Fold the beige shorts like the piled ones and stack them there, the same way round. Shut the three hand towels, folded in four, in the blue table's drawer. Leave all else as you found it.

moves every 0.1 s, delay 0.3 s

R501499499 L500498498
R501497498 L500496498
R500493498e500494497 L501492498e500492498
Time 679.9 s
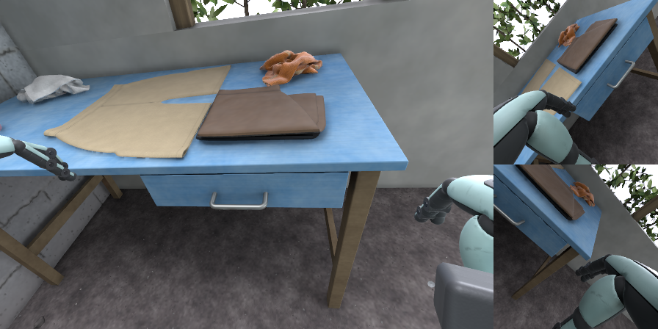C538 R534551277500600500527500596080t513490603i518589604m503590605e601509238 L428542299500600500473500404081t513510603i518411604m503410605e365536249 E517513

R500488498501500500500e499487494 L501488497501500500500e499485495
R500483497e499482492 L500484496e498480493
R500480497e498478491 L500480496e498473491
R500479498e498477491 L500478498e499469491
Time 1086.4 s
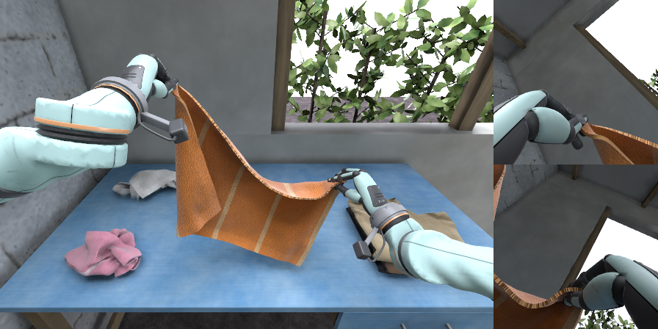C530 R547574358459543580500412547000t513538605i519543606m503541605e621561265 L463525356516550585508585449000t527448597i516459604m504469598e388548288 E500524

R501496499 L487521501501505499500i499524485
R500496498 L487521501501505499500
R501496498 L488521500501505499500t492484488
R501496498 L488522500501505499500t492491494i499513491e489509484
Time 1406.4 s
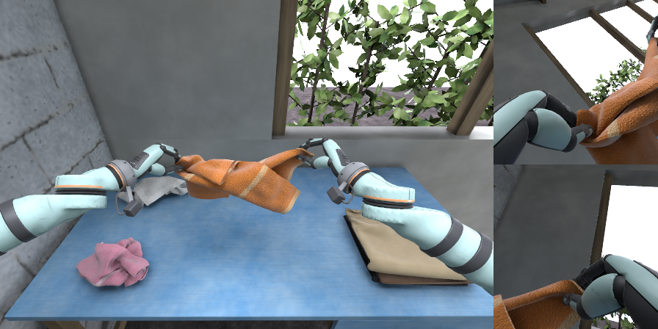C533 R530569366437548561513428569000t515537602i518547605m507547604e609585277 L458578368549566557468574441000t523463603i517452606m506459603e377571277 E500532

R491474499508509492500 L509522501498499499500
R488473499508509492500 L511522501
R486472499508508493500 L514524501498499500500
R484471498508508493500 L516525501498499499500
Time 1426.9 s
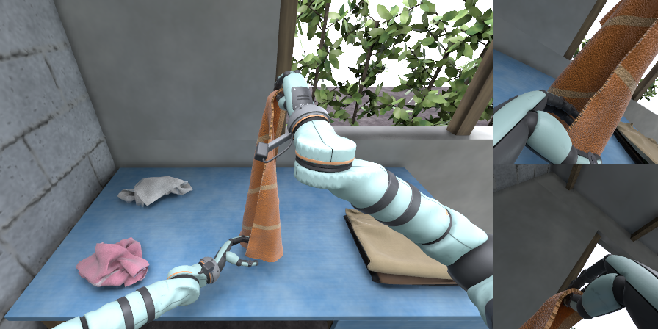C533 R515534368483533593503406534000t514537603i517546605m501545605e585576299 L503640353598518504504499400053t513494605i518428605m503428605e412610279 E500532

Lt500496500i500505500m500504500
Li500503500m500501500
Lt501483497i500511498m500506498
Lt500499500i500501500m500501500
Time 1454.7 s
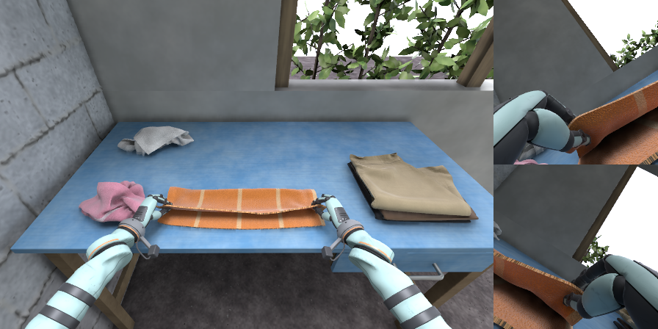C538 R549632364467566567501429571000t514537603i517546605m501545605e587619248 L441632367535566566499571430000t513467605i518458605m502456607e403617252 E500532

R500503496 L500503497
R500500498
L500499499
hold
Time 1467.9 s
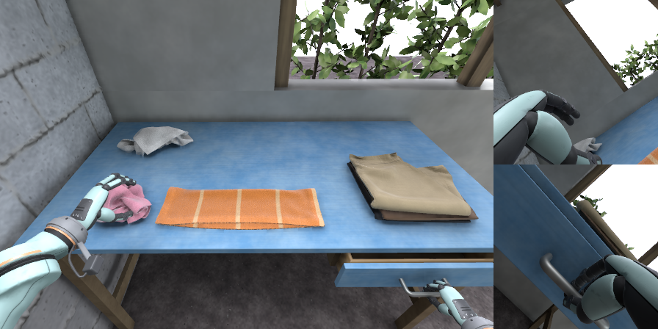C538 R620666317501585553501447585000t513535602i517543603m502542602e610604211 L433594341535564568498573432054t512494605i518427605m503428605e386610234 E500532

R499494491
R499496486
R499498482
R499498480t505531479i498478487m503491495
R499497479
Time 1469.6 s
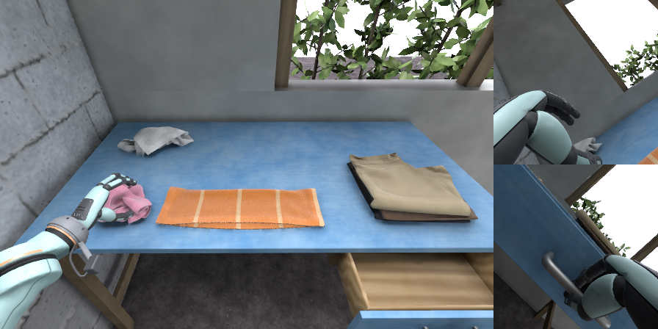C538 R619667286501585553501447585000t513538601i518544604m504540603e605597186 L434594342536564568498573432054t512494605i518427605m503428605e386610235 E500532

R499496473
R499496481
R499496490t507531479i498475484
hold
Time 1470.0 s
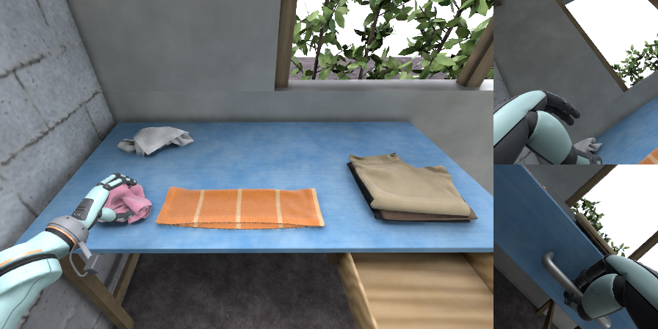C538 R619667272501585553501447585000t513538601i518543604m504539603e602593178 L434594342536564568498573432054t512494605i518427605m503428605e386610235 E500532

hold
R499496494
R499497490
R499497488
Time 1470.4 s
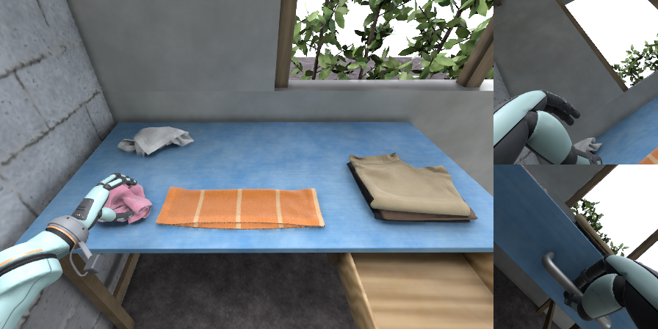C538 R619667269501585553501447585000t513538601i518543604m504539603e601592177 L434594342536564568498573432054t512494605i518427605m503428605e386610235 E500532

R499497488
R499497488
R499498488
R499498488
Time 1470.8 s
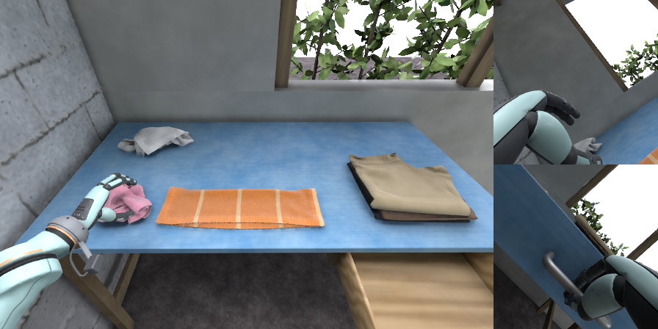C538 R619667266501585553501447585000t513539601i518543604m504539603e600591175 L434594342536564568498573432054t512494605i518427605m503428605e387610235 E500532

R499498488t508530480i498474484m501492495
R499498492e495500495
hold
Ri498473483m501493496
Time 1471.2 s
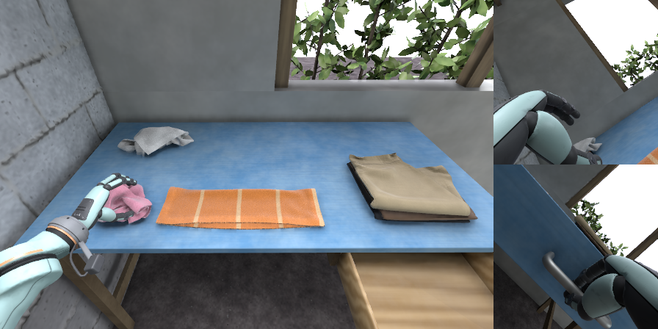C538 R619667261501585553501447585000t513539601i518543604m504539603e599590173 L434594342536564568498573432054t512494605i518427605m503428605e387610235 E500532

hold
R499498498
R499498493t508530480m500492495
R499497489m500491494
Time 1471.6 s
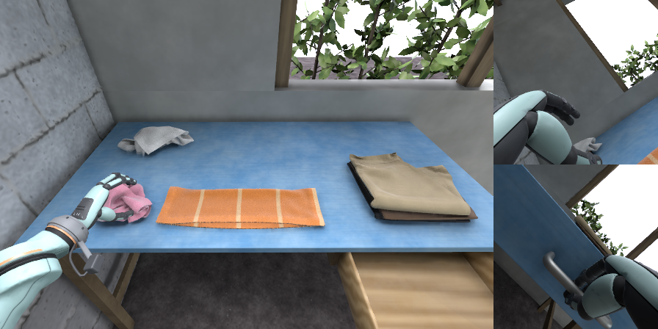C538 R619667260501585553501447585000t513539601i518543604m504539602e599590172 L434594342536564568498573432054t512494605i518427605m503428605e387610235 E500532

R499497487i497472482
R499498487m500492495
R499498487
R499498487t509530479m501493496
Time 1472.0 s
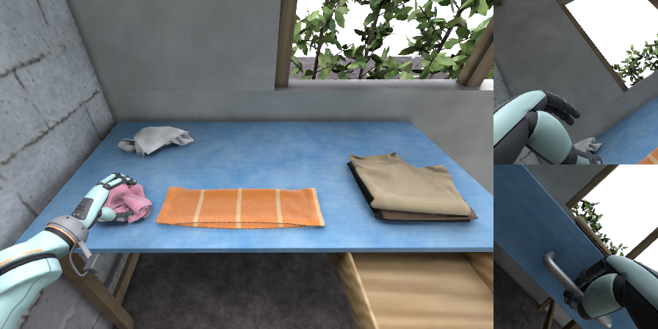C538 R619667258501585553501447585000t513539602i518544604m504538602e598589171 L434594342536564568498573432054t512494605i518427605m503428605e386610235 E500532

hold
R499498496
Rm501495497
Rm501496498
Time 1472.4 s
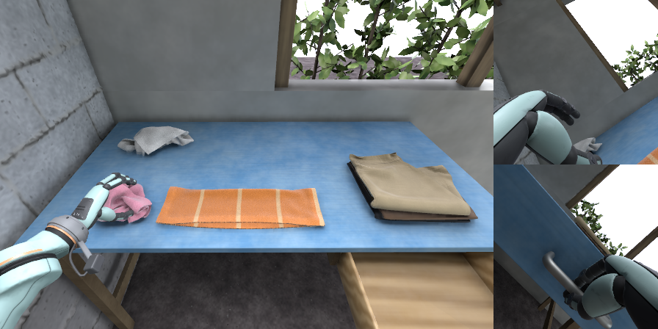C538 R619667253501585553501447585000t513539602i518543604m503538602e597588169 L434594342536564568498573432054t512494605i518427605m503428605e387610235 E500532

R499497498
R499497495
R499497492
R499497490
R499497489
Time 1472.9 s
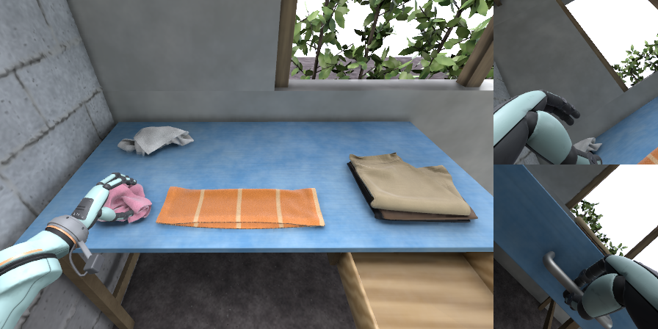C538 R619667252501585553501447585000t513539601i518543604m503538603e596587168 L434594342536564568498573432054t512494605i518427605m503428605e386610235 E500532

R499497489
R499497490
R499497490
R499497490
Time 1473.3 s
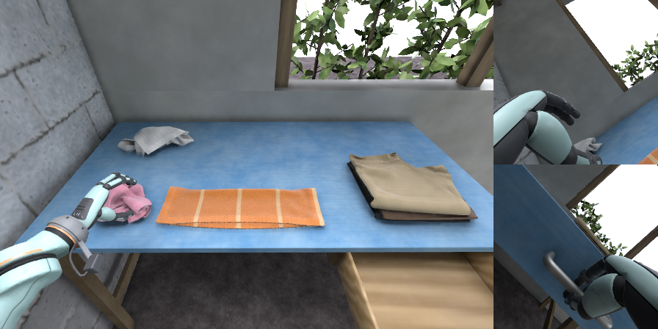C538 R619667249501585553501447585000t513539601i518543604m503538603e595586167 L434594342536564568498573432054t512494605i518427605m503428605e386610235 E500532

Rt510530480i497472481
R499497493
hold
Ri497470480
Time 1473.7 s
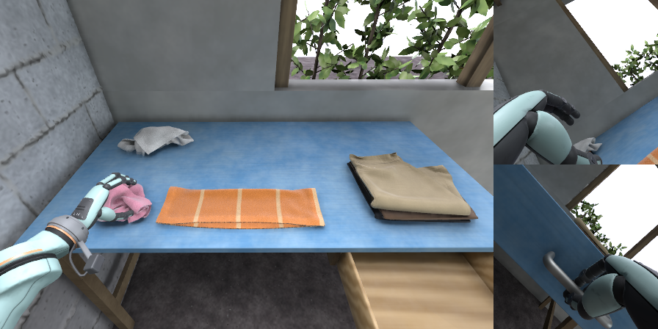C538 R619667246501585553501447585000t513540601i518544605m502539603e595586166 L434594342536564568498573432054t512494605i518427605m503428605e386610235 E500532

E498501
E481510
E452526
E421543
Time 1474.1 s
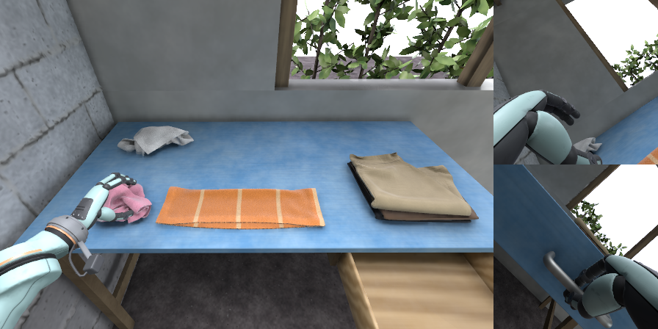C538 R619667246501585553501447585000t513540601i518544605m502539603e595585166 L434594341535564568498573432054t512494605i518427605m503428605e386610234 E500532

E402553
E403553
E423542
Rt509528480i497470480
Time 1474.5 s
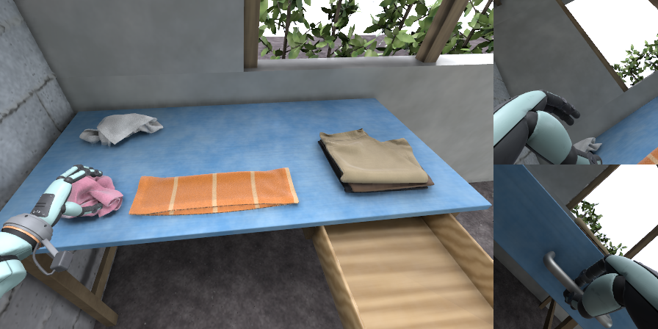C545 R612664274489585552483447583000t513540601i518544605m502539603e606583190 L410592326520564574513573433054t512494605i518427605m503428605e388608211 E487538

Rt509527480
Rt509526480i497471480
Ri498471480
Rt509525480i498472480
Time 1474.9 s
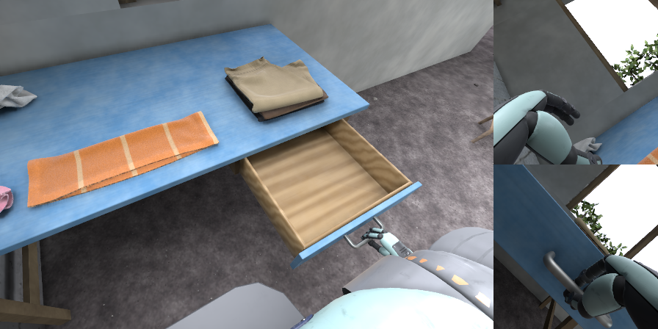C554 R593662309474585546458447574000t513540601i518544605m502539603e613580228 L384589298496564576533573440054t512494605i518427605m503428605e398605181 E469548

hold
Rt508524481i499473481
R502497495t505513490i500484492m501496498
R501497497t499499497i502501501m500499500
R501497499t499494498i503506503m500501500
Rt499494499i504507503m500502500
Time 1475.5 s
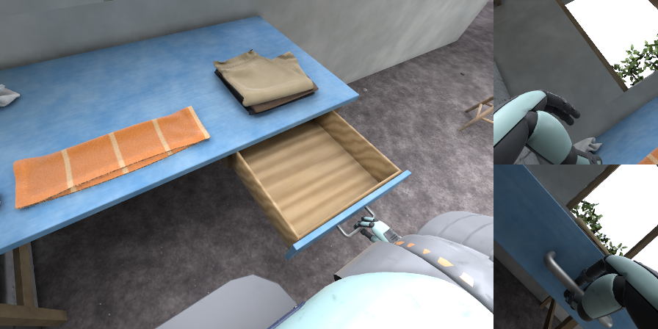C554 R591662311473585546457447573000t513540600i517544604m502539603e613581230 L384589296495564576534573441054t512494605i518427605m503428605e399605180 E468549

Ri501505501m500503499
Rt500497501m500503499
Rt500492503i499506499m499512500
Rt500488504i500509500m500517501
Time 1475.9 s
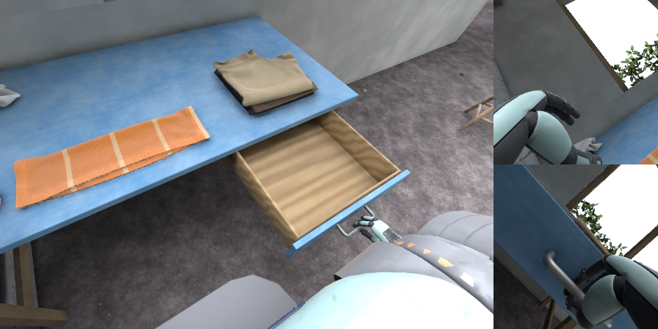C554 R591662312473585546457447573000t512534598i519550607m502541604e613581231 L383589297495564576534573441054t512494605i518427605m503428605e399605181 E468549

Rt500489504i500508500m501516501
Rt500492503i500504500m502508501
Rt501496502m502502501
Rm501499501
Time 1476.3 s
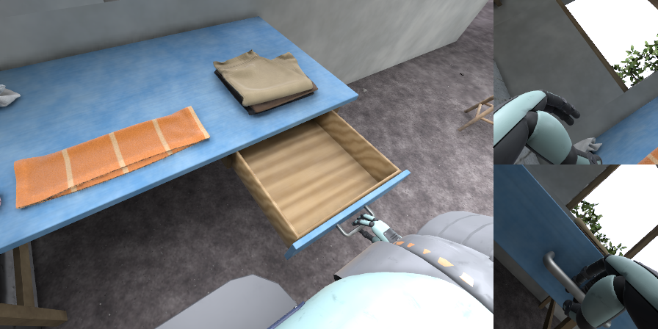C554 R591662312473585546457447573012t512528601i519555606m501551604e613581231 L383589297495564576534573441054t512494605i518427605m503428605e399605181 E468549

Rt501496501i499504500m500502501
Rt500495500i499505499m500504500
Rt500496500i499504499
Rt500498500
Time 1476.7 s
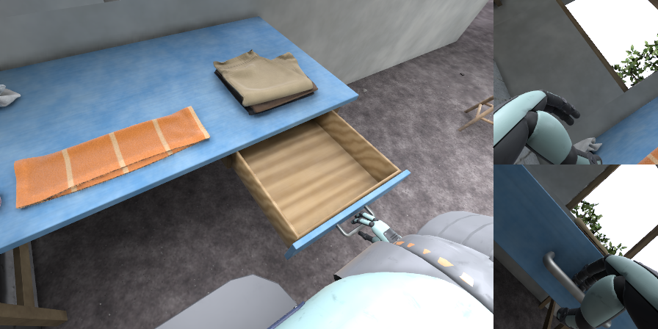C554 R591662312473585546457447573027t512519604i519559606m503559605e613581231 L383589297495564576534573441054t512494605i518427605m503428605e399605181 E468549

hold
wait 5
R502496497
R504494494
R505490491
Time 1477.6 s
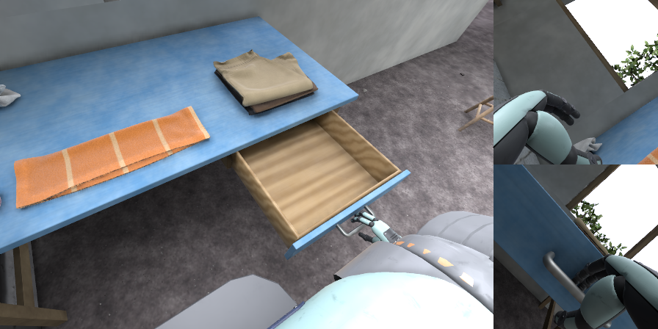C554 R591662312473585546457447573035t512515604i518563605m503563605e613581231 L383589297495564576534573441054t512494605i518427605m503428605e399605181 E468549

R506485489
R505481491
R503479494t500498500i500501500m500502500
R502475498498499499500
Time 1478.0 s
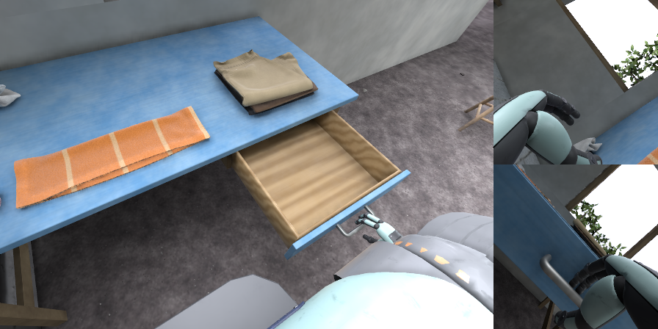C554 R594657308473585546457447573035t512515604i518563605m503563605e613576228 L383589297495564576534573441054t512494605i518427605m503428605e399605181 E468549

R503471502497497498500t500497500i500503500m500503500
R503468504496496498500
R502465506496496498500e502478492
R501464506497496498500t501498500i500502500m500502500e488499474
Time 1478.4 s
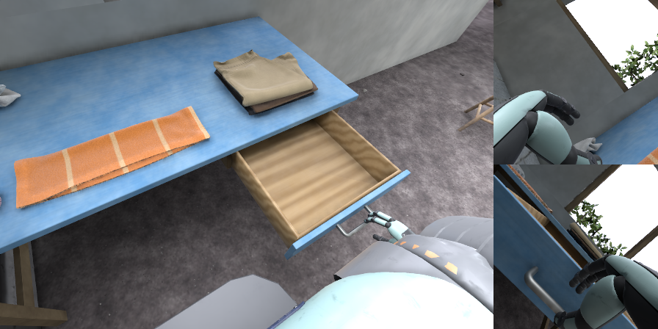C554 R595647307474586543455450574038t512514604i518565605m503565605e617565226 L383589297495564576534573441054t512494605i518427605m503428605e399605181 E468549

R502464505497496497500e484509473
R499467505497496497500t500497500i500503500m500503500e490504484
R493470508497494498500t500498500i500501500m500501500e497501495
R484470513498492499500t500497500i500503500m500503500e503499505
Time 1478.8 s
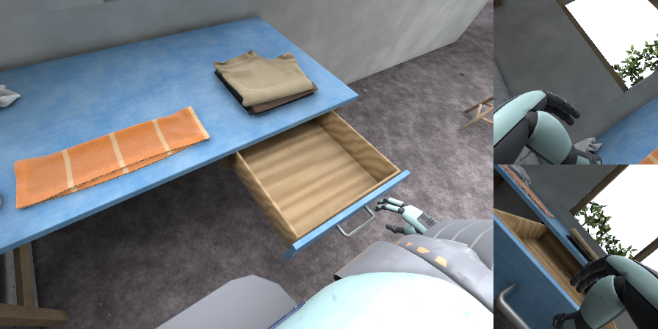C554 R596632309475590536448456573042t513512604i518567605m503567605e614561219 L383589297495564576534573441054t512494605i518427605m503428605e399605181 E468549

R476470516499491499500t500499500i500501500m500501500e508495513
R469471519499491499500t500497500i500503500m500503500e512492521
R463471521498491499500t500499500i500501500m500501500e513495526
R459474522499491499500t500497500i500503500m500503500e512502530
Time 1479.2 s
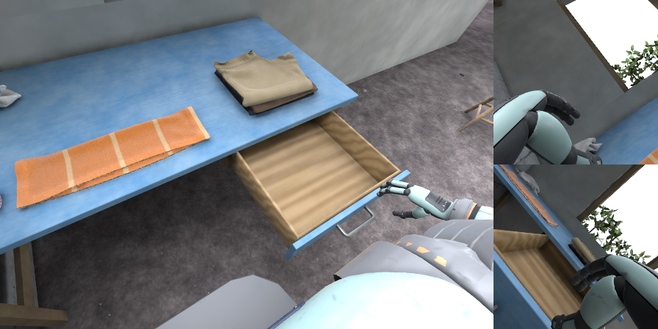C554 R589619314474592530439461568047t513509604i518570605m503570605e615559221 L383589297495564576534573441054t512494605i518427605m503428605e399605181 E468549

R458477523499491499500t500499500i500501500m500501500e511508535
R458482521499491499500t500497500i500503500m500503500e509513538
R459487518499491499500t500499500i500501500m500501500e505520539 Le500500501
R461492516499491499500t500497500i500503500m500502500e504514541
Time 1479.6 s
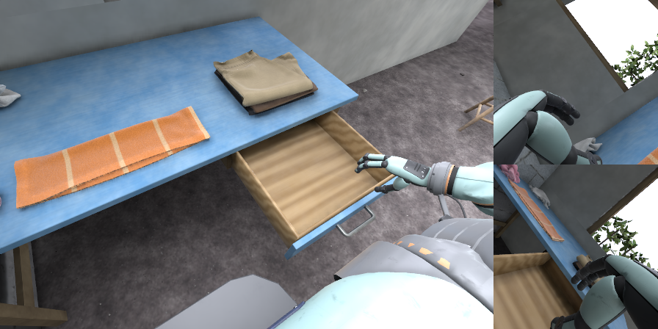C554 R572608324473593524429464560052t512507604i518572605m503572605e622559234 L383589297495564576534573441054t512494605i518427605m503428605e399605181 E468549

R462496513499490498500t500499500i500501500e504502546 L500499499
R463497511499489497500t500497500i500502500m500502500e503496547
R463498509500489497500t500499500m500501500
R461498508500489497500t500498500i500502500m500502500
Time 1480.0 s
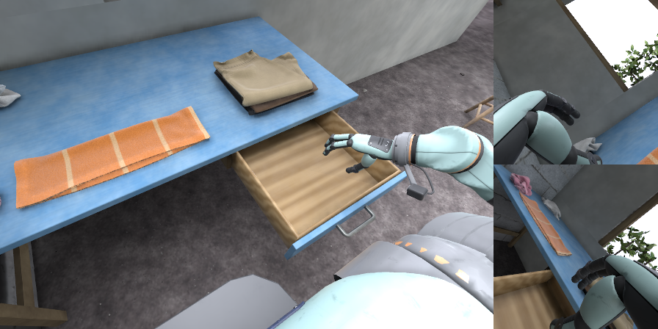C554 R554605332473595517419467550056t512505604i518574605m503574605e624563253 L383589297495564576534573441054t512494605i518427605m503428605e399605181 E468549

R459498507499489497500i500501500m500501500
R458498506499489498500t500498500i500501500m500502500
R458498505499489498500m500501500
R457498503499489497500i500501500m500501500
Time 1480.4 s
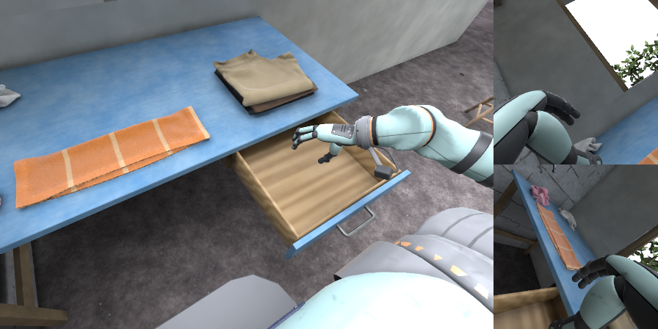C554 R537604336475596512411473535059t512504604i518575605m503575605e623560276 L383589297495564576534573441054t512494605i518427605m503428605e399605181 E468549

R456498503500490497500
R455498502500490498500t500499500i500502500m500501500e470508545
R455498500499489498500i500501500e467522540
R453498499499488498500t500498500i500502500m500502500
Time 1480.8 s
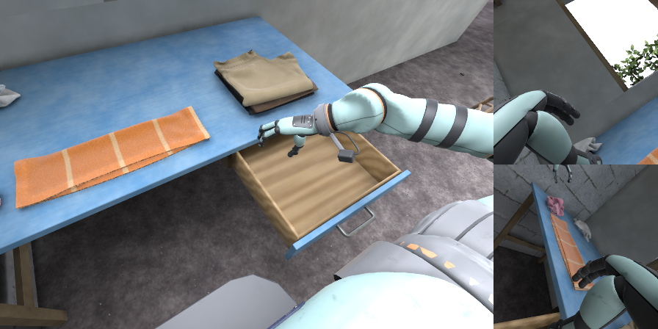C554 R518604338479597507405478521061t512503604i518576605m503576605e614555299 L384589296495564576534573441054t512494605i518427605m503428605e399605181 E468549

R452498498499488497500i500501500
R451498497499489497500i500501500
R450498495499489498500t500499500i500501500
R459498495499491498500m500501500
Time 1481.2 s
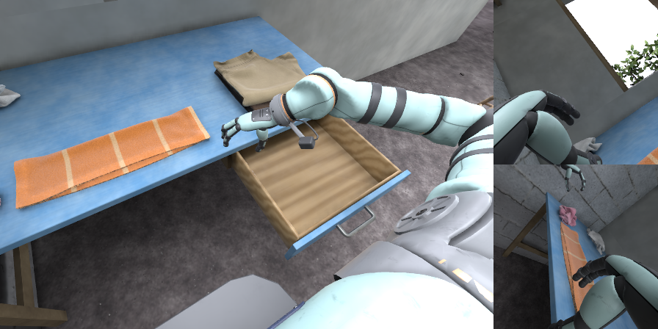C554 R498604339483599502402483505064t512501604i518578605m503578605e598565317 L384589296495564576534573441054t512494605i518427605m503428605e399605181 E468549

R473498495500494499500
R486498496500497500500
hold
hold
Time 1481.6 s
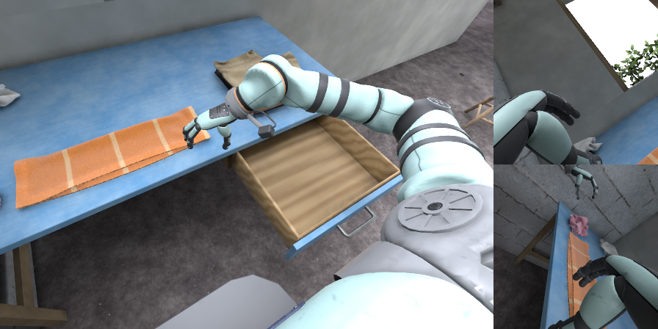C554 R481604338487599499401487492065t512500604i518579605m503579605e581571327 L384589296495564576534573441054t512494605i518427605m503428605e400605180 E468549

hold
E501500
E514496
E537488
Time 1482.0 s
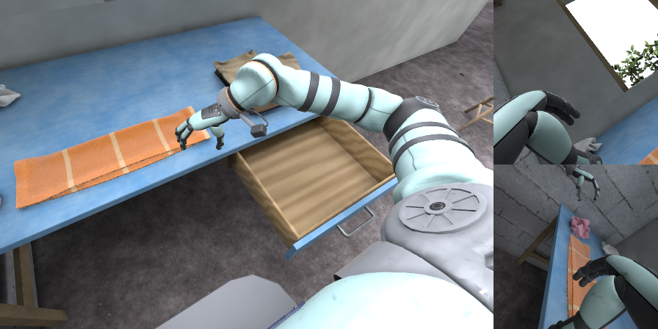C554 R480604338486599499401486491066t512500604i518579605m503579605e579571327 L384589296495564576534573441054t512494605i518427605m503428605e399605181 E468549

E560480
E566478
E549483
hold
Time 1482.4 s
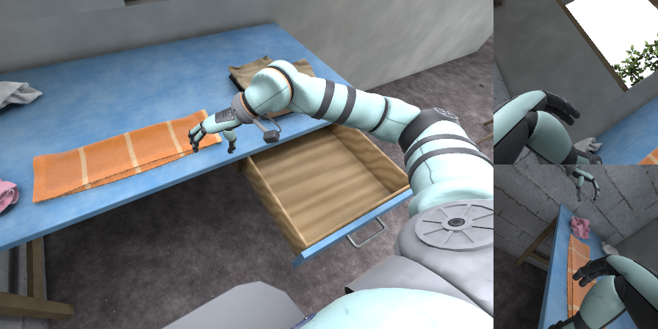C552 R493605339486599501401486504066t512500604i518579605m503579605e591572315 L393590309505564576526573437054t512494605i518427605m503428605e394605193 E476546

hold
hold
hold
hold
